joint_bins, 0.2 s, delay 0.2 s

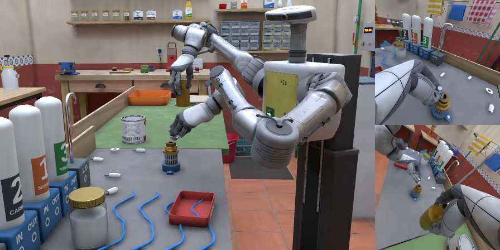R joints 125 93 -101 129 -78 55 -149, 444 -202 252, 0 1 -100, 87 49 0, 46, tips 14 20 134, 26 82 135, 7 82 135, -11 47 60. L joints 64 45 -44 133 -142 95 -56, 544 15 142, 31 -61 -73, -89 -45 0, 0, tips 17 -40 134, 18 -63 135, 7 -48 71, -11 -45 61. Torso joints 666. Base. Camera 901 1162 457, -32 -92 -23, -94 33 -1

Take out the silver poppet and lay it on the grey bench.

128 128 128 128 128 128 128 77 128 128 128 128 128 128 128 128 128 128 128 128 108 136 118 133 109 113 129 0 128 128 128 128 128 128 128 127 128 128 128 128 128 128 128 128
